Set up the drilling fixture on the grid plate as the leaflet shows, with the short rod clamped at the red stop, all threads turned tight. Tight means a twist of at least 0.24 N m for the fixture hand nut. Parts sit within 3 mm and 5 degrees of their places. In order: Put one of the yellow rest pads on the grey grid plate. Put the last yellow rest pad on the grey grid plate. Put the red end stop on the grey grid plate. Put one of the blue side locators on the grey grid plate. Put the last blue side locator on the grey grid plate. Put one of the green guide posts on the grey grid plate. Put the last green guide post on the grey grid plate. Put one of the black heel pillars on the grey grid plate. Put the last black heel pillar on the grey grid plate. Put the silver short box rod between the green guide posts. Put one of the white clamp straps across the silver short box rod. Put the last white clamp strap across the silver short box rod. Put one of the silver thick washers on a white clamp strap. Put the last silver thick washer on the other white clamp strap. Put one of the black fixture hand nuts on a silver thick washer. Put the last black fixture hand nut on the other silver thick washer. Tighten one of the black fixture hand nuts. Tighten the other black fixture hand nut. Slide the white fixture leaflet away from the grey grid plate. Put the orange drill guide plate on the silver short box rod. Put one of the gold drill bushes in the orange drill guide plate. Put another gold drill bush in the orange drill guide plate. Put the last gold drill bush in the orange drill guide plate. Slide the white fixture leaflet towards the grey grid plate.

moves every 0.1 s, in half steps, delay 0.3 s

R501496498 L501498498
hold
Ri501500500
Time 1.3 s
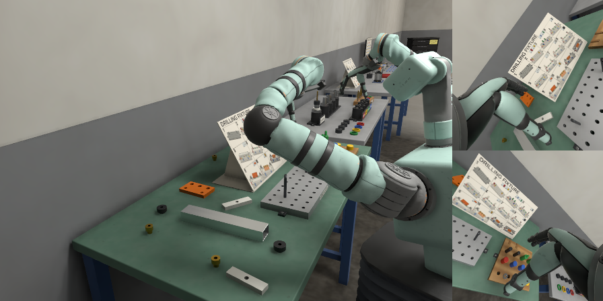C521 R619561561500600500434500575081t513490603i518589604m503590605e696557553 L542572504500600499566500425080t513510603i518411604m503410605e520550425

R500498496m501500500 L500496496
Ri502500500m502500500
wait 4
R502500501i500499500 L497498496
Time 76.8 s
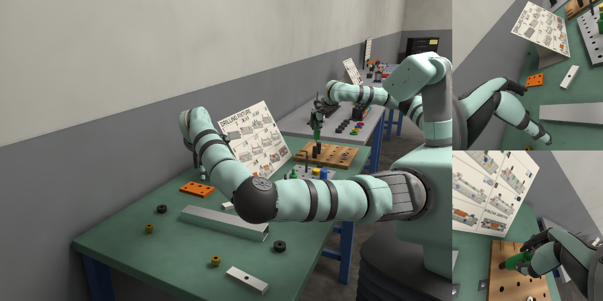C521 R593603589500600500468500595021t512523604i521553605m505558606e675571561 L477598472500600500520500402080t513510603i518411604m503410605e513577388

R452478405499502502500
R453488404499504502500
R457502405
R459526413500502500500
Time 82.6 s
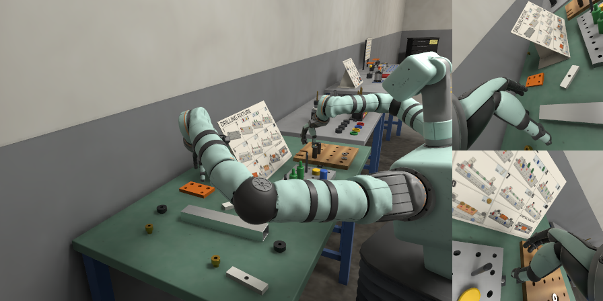C521 R582614573502600501460500592045t513511605i520568606m505568606e664572561 L477598472500600500520500402080t513510603i518411604m503410605e513577388

R543514579501490503500
R533518558501492503500
R522522536
R511512517
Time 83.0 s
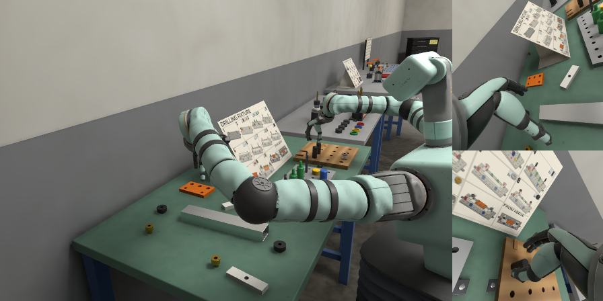C521 R592617592501600500452501588045t513511605i520568606m505568606e677577562 L477598472500600500520500402080t513510603i518411604m503410605e513577388

hold
hold
hold
hold
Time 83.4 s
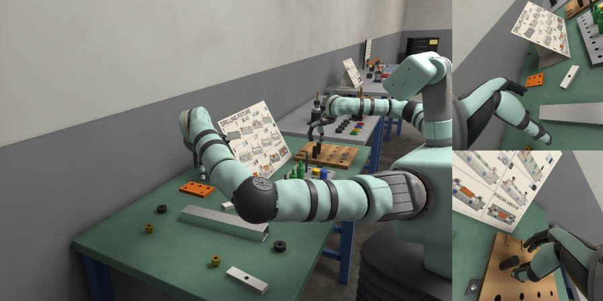C521 R596621600500600500450500587045t513511605i520568606m505568606e681581562 L477598472500600500520500402080t513510603i518411604m503410605e513577388

hold
R501498498
R499498497
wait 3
R502512496t500506500i500495500m500494500
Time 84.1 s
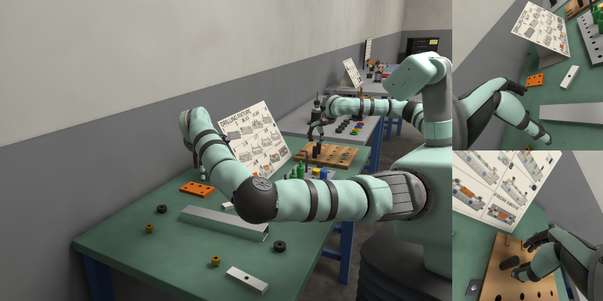C521 R596621599500600500450500587045t513511605i520568606m505568606e681581562 L477598472500600500520500402080t513510603i518411604m503410605e513577388

R501526494
R500528496t500506500i500495500m500494500
R501524498t500505500i500494500m500494500
R501518498t500504500i500494500m500494500
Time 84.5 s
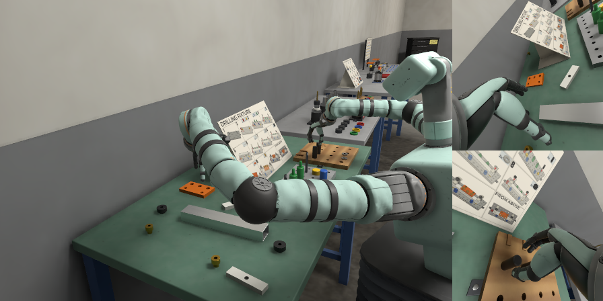C521 R596623599500600500450500587040t513513605i520566606m505566606e681581562 L477598472500600500520500402080t513510603i518411604m503410605e513577388

R502512496t500504500i500493500m500494500
Rt500504500i500493500m500494500
R503498499t500504500i500493500m500498500
Rt500505500i500493499m500500499
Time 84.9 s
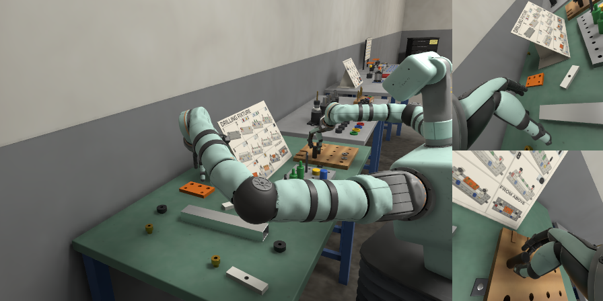C521 R595628599500600500450500587027t513519605i520559606m505558606e681584562 L477598472500600500520500402080t513510603i518411604m503410605e513577388

Rt500505500i500493499
Rt500500499i500498499m500498499
Rt500504498i499497499m500496499
Rt501509497i499495498m500494498
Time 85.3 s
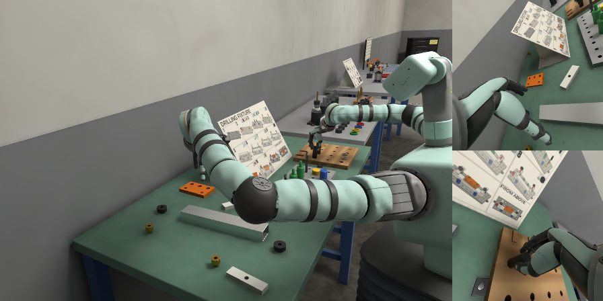C521 R595629599500600500450500587018t513523605i520552606m505555605e681584562 L477598472500600500520500402080t513510603i518411604m503410605e513577388

Rt501510498
Rm500496499
hold
R503494499
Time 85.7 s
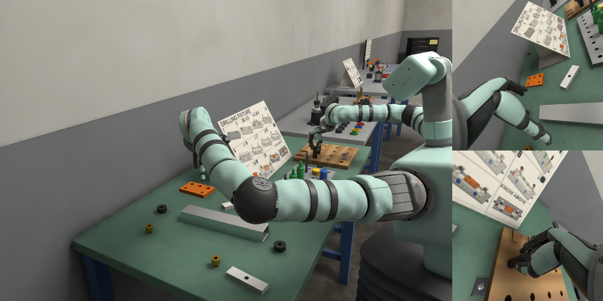C521 R595629599500600500450500587016t513524604i520550605m505554605e681584562 L477598472500600500520500402080t513510603i518411604m503410605e513577388

R503488499
R501472498
R500454496
R491446482
R480446465t501510498m500494498
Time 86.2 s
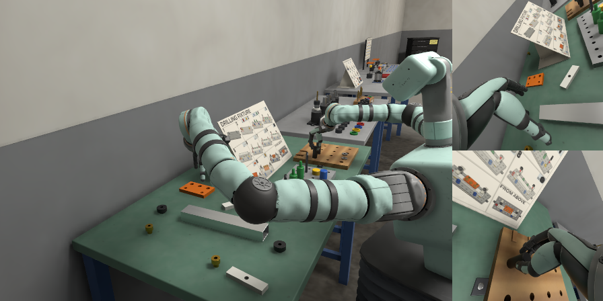C521 R595628599500600500450500587015t513525604i521550605m505554605e681584562 L477598472500600500520500402080t513510603i518411604m503410605e513577388

R465456441t501511496i498494498
R452468423t502512496m500493497
R447478416
R447484411
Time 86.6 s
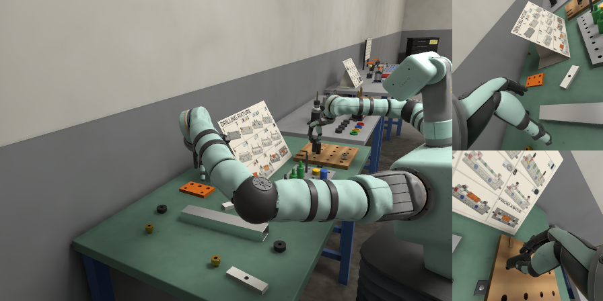C521 R593618595500600500450500587015t513525604i521550605m505554605e679580562 L477598472500600500520500402080t513510603i518411604m503410605e514577388

R447488411
R449490412
R448490414
R446490413
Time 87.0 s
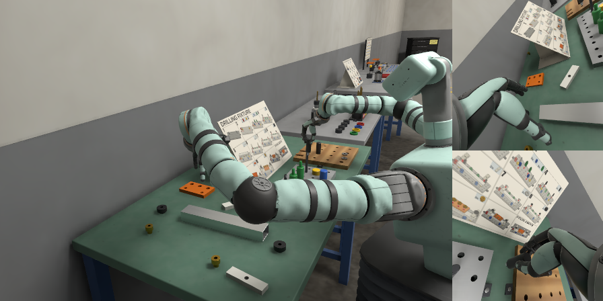C521 R581614577500600500450500587015t514525604i520550605m505553605e668576562 L477598472500600500520500402080t513510603i518411604m503410605e513577388

R447490411
R447492411
R449492412
R448490414
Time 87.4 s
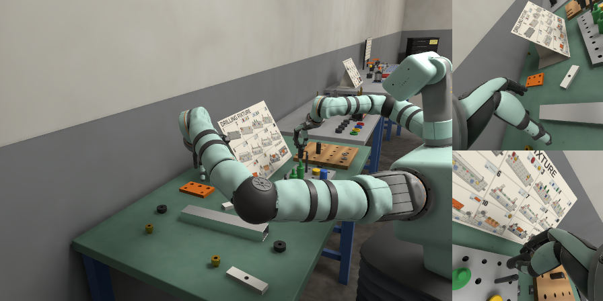C521 R570612560500600500450500587015t514525604i520550605m505553605e653573559 L477598472500600500520500402080t513510603i518411604m503410605e513577388

R448490414
R449492412t500512496
R449498412
R450504415
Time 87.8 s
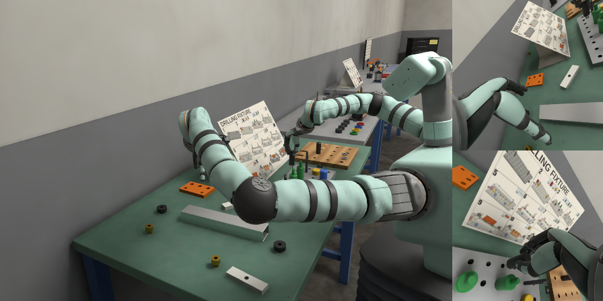C521 R556611539500600500450500587015t514525604i520550605m505553605e636568551 L477598472500600500520500402080t513510603i518411604m503410605e513577388

R455518422
R462532435
R478540459
R495540484
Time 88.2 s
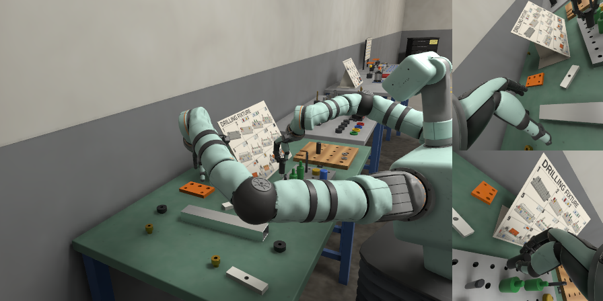C521 R545611522500600500450500587015t514525604i520550605m505553605e620565538 L477598472500600500520500402080t513510603i518411604m503410605e513577388

R501524498
hold
hold
hold
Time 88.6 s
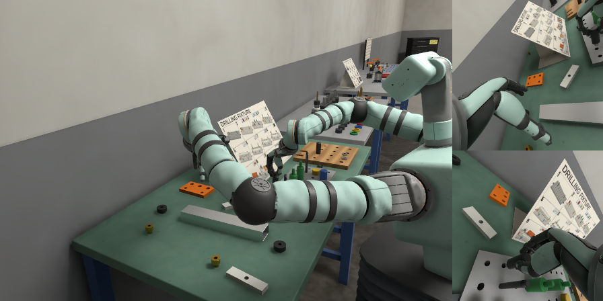C521 R538621510500600500450500587015t513525604i520550605m505553605e613570530 L477598471500600500520500402080t513510603i518411604m503410605e513577388

hold
R504496500
R506496501
hold
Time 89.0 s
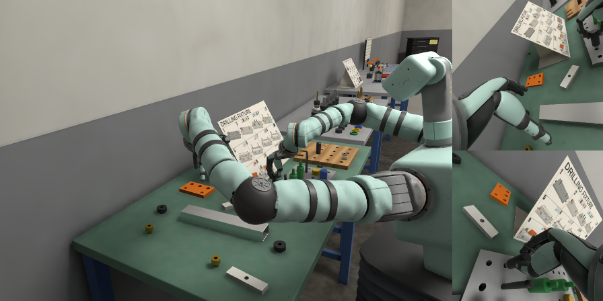C521 R538622510500600500450500587015t513525604i520550605m505553605e613571531 L477598472500600500520500402080t513510603i518411604m503410605e513577388

hold
hold
R500498500502500496500
R498500499503500495500t500511497m499493497
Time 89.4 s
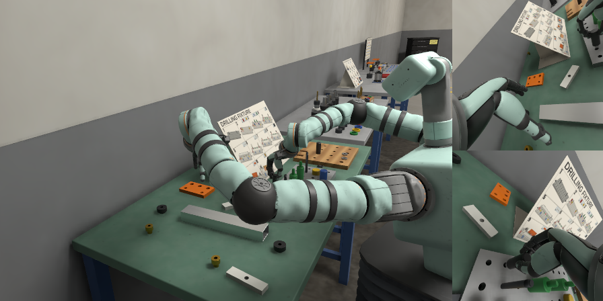C521 R538622510500600500450500587015t513525604i520550605m505553605e613571531 L477598472500600500520500402080t513510603i518411604m503410605e513577388

R499500497502500496500
R503498499
R504500500
R504502500
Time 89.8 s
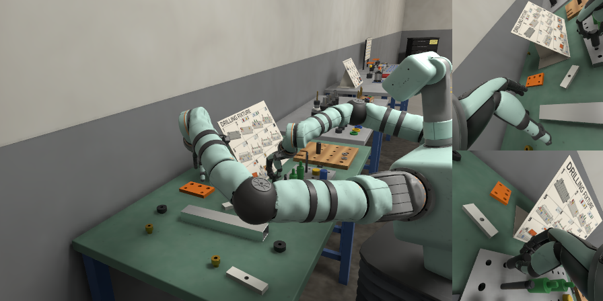C521 R538622510502600501450500587015t513525604i520550605m505553605e612571530 L477598472500600500520500402080t513510603i518411604m503410605e513577388

R503504499
R503504499
hold
R504502500
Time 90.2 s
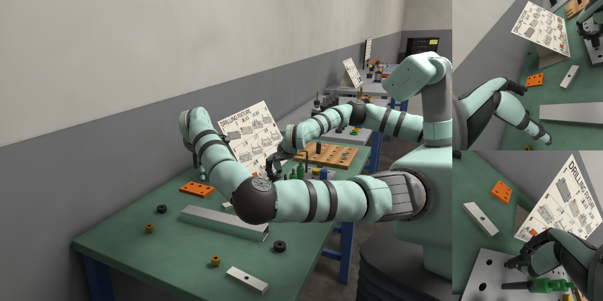C521 R537623510503600501450500587015t513525604i520550605m504553605e612571529 L477598472500600500520500402080t513510603i518411604m503410605e513577388

hold
hold
R503496499
R503490499
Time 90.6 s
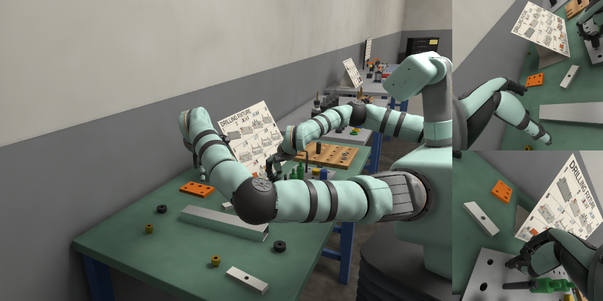C521 R537624510502600501450500587015t513525604i520550605m504553604e611572529 L477598471500600500520500402080t513510603i518411604m503410605e513577388

R504486500
R504484500
hold
R503492499
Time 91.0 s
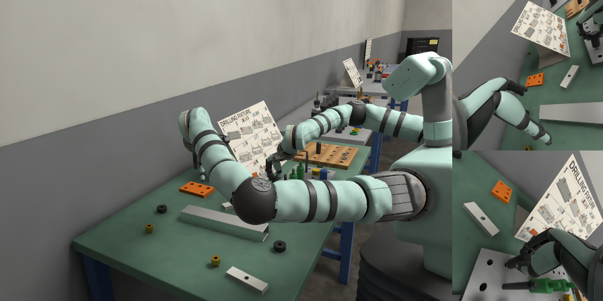C521 R537623510503600501450500587015t513524604i520550605m504553605e611572529 L477598472500600500520500402080t513510603i518411604m503410605e513577388

R503494499t499512497i500495499
hold
hold
R503498499
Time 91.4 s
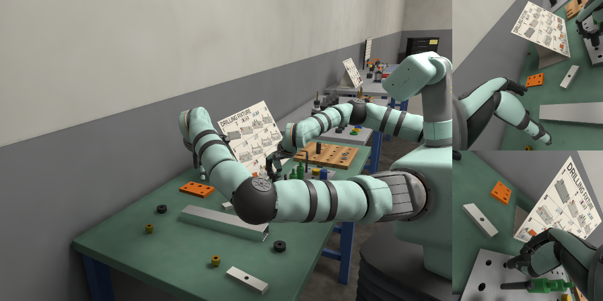C521 R537622510503600501450500587015t513524604i520550605m504553605e612571529 L477598472500600500520500402080t513510603i518411604m503410605e513577388

R504502497
R504504497
R503504499
R503504499
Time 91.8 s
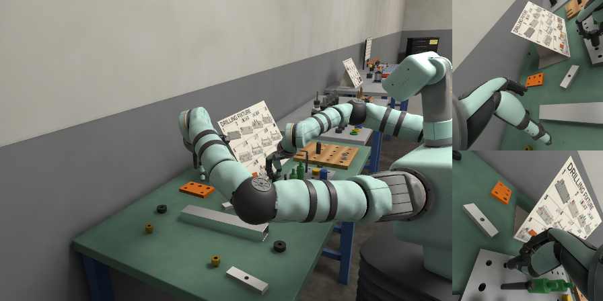C521 R537622510503600501450500587014t512525604i521549605m504553605e612571529 L477598472500600500520500402080t513510603i518411604m503410605e513577388

R504504500
R504502500
hold
Rt501512496
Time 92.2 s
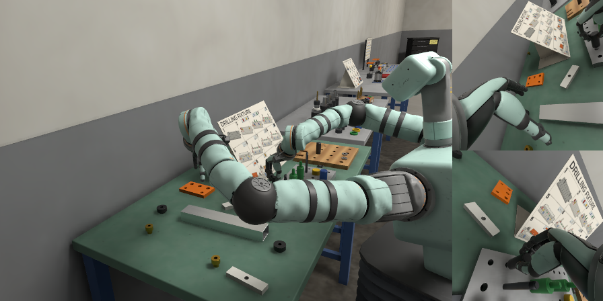C521 R537624509503600501450500587014t512525604i521549605m504553605e611572529 L477598472500600500520500402080t513510603i518411604m503410605e513577388

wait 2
R504496500
R504490500
R503486499
R503484499
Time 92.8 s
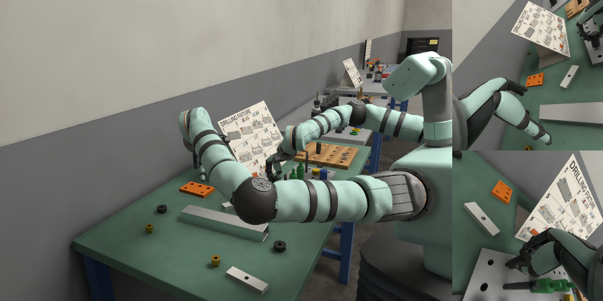C521 R537624510502600501450500587014t512525604i521549605m504553605e611572529 L477598472500600500520500402080t513510603i518411604m503410605e513577388

Rt502512497i498495498m501492497
R504492500
hold
hold
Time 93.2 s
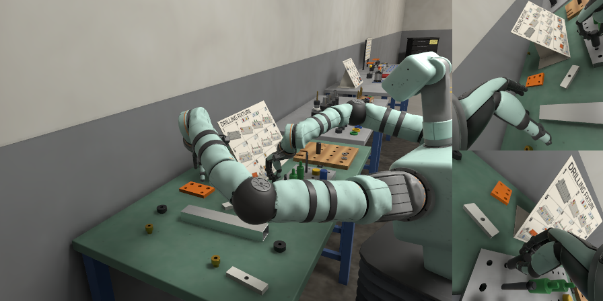C521 R537622510503600501450500587014t512525604i521549605m504553605e611571529 L477598472500600500520500402080t513510603i518411604m503410605e513577388

R503500499
R502504501
R502504501
R504504500
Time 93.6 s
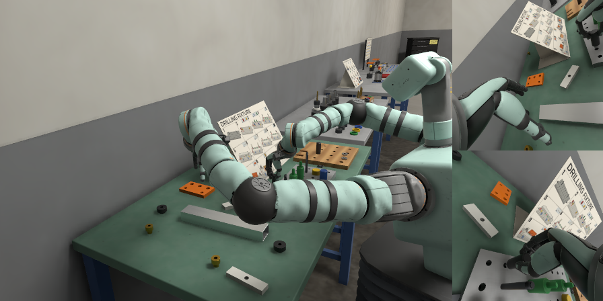C521 R537622510503600501450500587015t513524604i520549605m506553605e612570529 L477598472500600500520500402080t513510603i518411604m503410605e513577388

R505504498
R503504499
R503500499
hold
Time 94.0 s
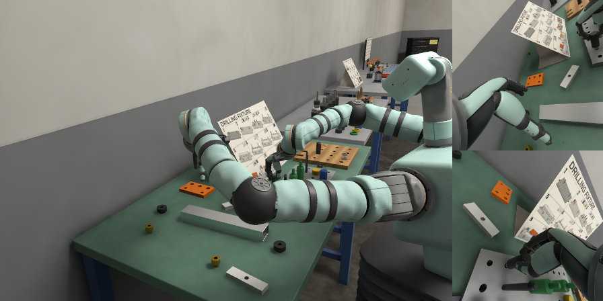C521 R537624510503600501450500587015t513524604i520549605m506553605e611572529 L477598472500600500520500402080t513510603i518411604m503410605e513577388

hold
R504504500
R504514500
R503512499
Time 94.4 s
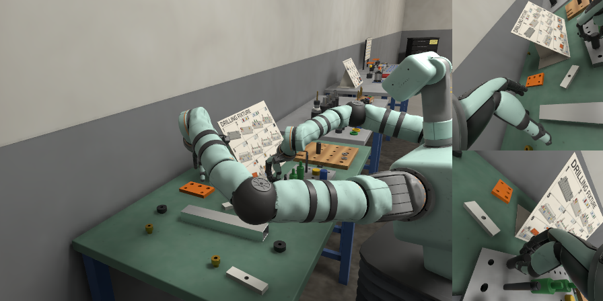C521 R537625510503600501450500587015t513524604i520549605m506553605e611572529 L477598472500600500520500402080t513510603i518411604m503410605e513577388

R503506499
hold
hold
Rt501509498i500497499m499494498
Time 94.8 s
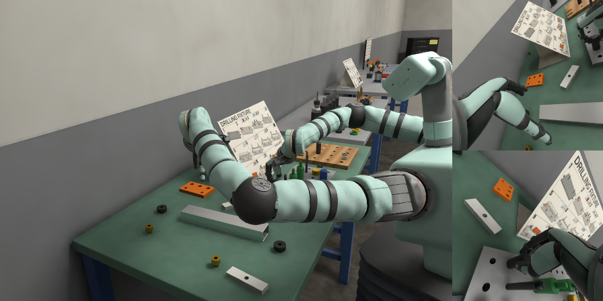C521 R537627510503600501450500587015t513524604i520549605m506553605e611574529 L477598472500600500520500402080t513510603i518411604m503410605e513577388

Rt500503499i500499499m500498499
Rt500499500i500501500m500501500
R503496499t500499500
R503494499t500498500i499502500m500502500
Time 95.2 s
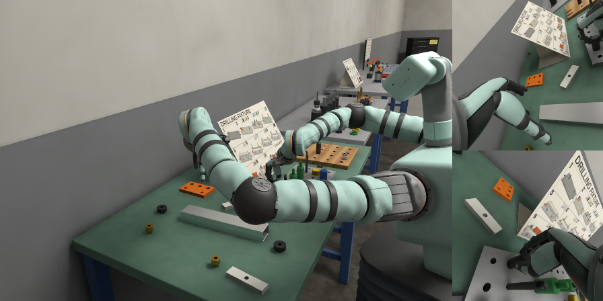C521 R537628510503600501450500587015t513524604i520550605m506553605e611574529 L477598472500600500520500402080t513510603i518411604m503410605e513577388

R504488500t500498500i500502500m500502500
R504466500t500494500i500508500m500506500
R505442503t500489500i500514500m500511500
R516422517500504500500t500490500i500514500m500511500
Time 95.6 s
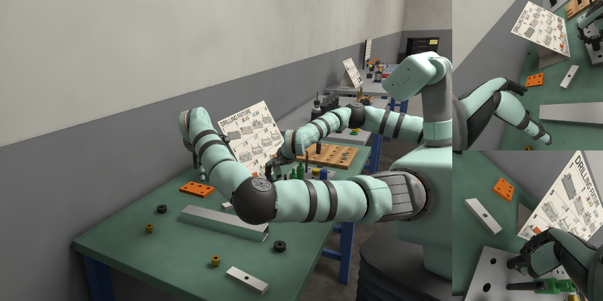C521 R537628510503600501450500587018t513522604i520551605m506555605e611574529 L477598472500600500520500402080t513510603i518411604m503410605e513577388

R526416536500506500500e526464520
R540432557500506500500
R552456574500506500500
R556476583500506500500
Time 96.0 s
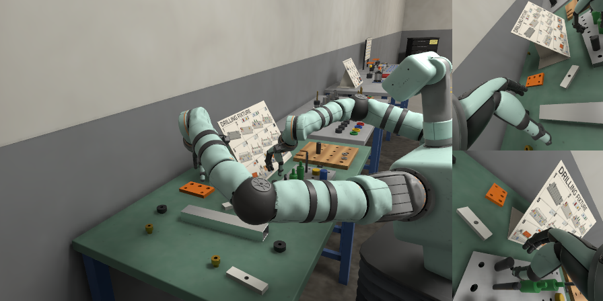C521 R539614512503600501452500588041t513512604i520565605m506566605e613567530 L477598471500600500520500402080t513510603i518411604m503410605e513577388

R557492586500506500500
R559502587500506500500
R559508585500506500500
R559510585500506500500
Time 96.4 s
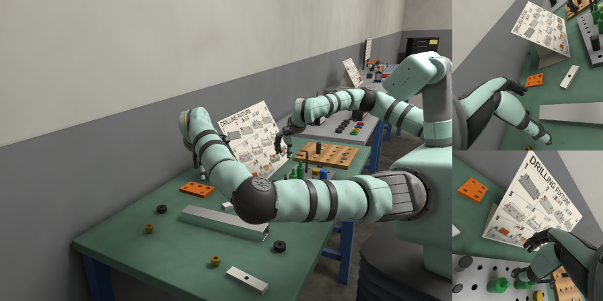C521 R548606527502600501455500589045t513511604i520568605m506568605e625562541 L477598472500600500520500402080t513510603i518411604m503410605e513577388

R559508587500506500500e565528540
R559508587500506500500e565530536
R559508587500506500500
R558508584
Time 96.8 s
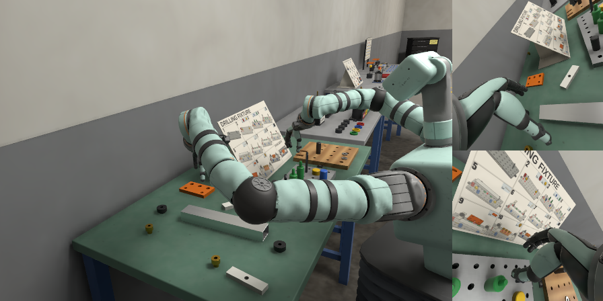C521 R560608546501600501459500591045t513511604i520568605m506568605e640565552 L477598472500600500520500402080t513510603i518411604m503410605e513577388

R558508584500506500500
R559508585500508500500
R559508587500506500500
R557510586500506500500
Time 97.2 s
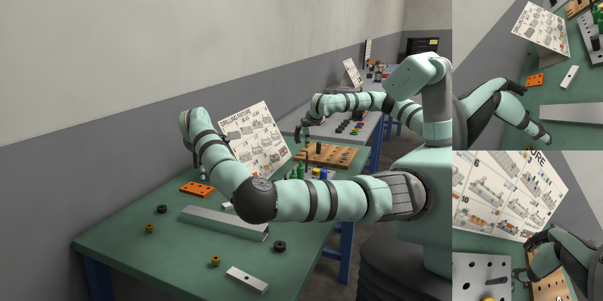C521 R574611567501600500463500593045t513511604i520568605m506568605e656570559 L477598472500600500520500402080t513510603i518411604m503410605e513577388

R558508584502506501500
R559508585502506501500
R558510584500508500500
R555514581500508500500
